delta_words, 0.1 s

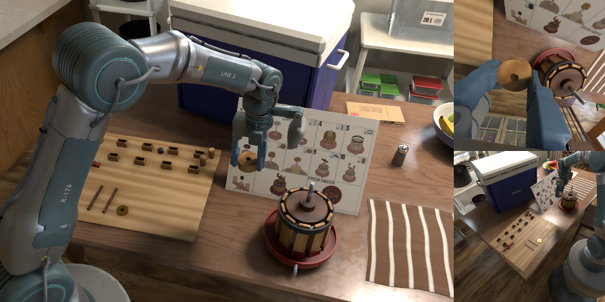R 97 695 720, 6 100 -2, 97 -6 -24, 51. Base. Camera 1706, 2 67 74, 100 -2 0

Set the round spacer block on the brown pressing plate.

R right 58 up 13 near 28 cw 7 close 10 B500500500
